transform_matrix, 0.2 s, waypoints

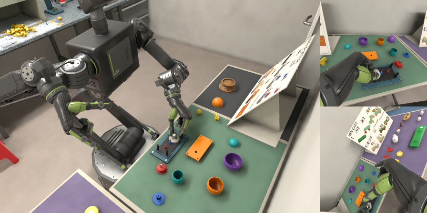R 357 -425 259, 79 45 -42, 25 -86 -44, 72, tips 15 -12 123, 15 105 124, 6 44 74, -10 40 66, -21 38 62. L 460 -198 38, -4 -68 -74, -100 7 -1, 0, tips 15 -36 125, 16 -58 126, 6 -44 65, -10 -41 59, -22 -41 53. Camera 709 -695 683, -39 64 -67, 88 47 -6
right matrix: 0.562 0.254 0.787 0.357 -0.238 -0.861 0.448 -0.425 0.792 -0.440 -0.423 0.259; gripper: 0.072; thumb: 0.015 -0.012 0.123; index: 0.015 0.105 0.124; middle: 0.006 0.044 0.074; ring: -0.010 0.040 0.066; little: -0.021 0.038 0.062
left matrix: -0.053 -0.998 -0.040 0.460 -0.734 0.066 -0.676 -0.198 0.677 -0.007 -0.735 0.038; gripper: 0.000; thumb: 0.015 -0.036 0.125; index: 0.016 -0.058 0.126; middle: 0.006 -0.044 0.065; ring: -0.010 -0.041 0.059; little: -0.022 -0.041 0.053

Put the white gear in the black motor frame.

right matrix: 0.562 0.254 0.787 0.358 -0.238 -0.862 0.448 -0.424 0.792 -0.439 -0.424 0.259; gripper: 0.063; thumb: 0.015 -0.004 0.125; index: 0.015 0.091 0.126; middle: 0.006 0.044 0.075; little: -0.021 0.039 0.059
left matrix: -0.053 -0.998 -0.040 0.460 -0.734 0.066 -0.676 -0.198 0.677 -0.007 -0.736 0.038; thumb: 0.015 -0.040 0.124; index: 0.017 -0.053 0.125; little: -0.021 -0.041 0.053
